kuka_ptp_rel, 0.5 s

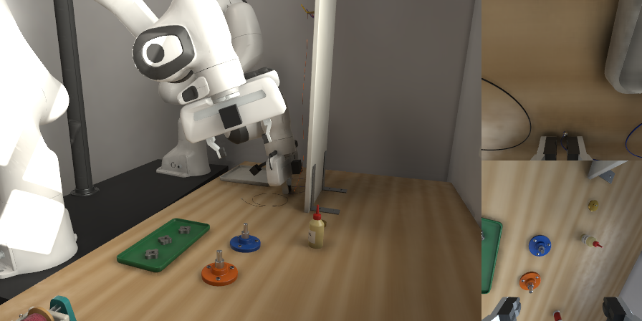R joints 20 -19 -2 158 -2 21 94, 478 -225 991, 31 10 -95, 91 25 33, 80. L joints 35 23 -7 141 -19 5 41, 501 117 794, 20 -2 -98, 9 100 0, 9. Camera 688 -840 1118, -32 92 -24, 94 33 0

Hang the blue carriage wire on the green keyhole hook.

L: PTP_REL {A1 -9.25, A2 0.26, A3 9.49, A4 -4.05, A5 7.21, A6 9.88, A7 -5.18}
L: GRIP(9.7)
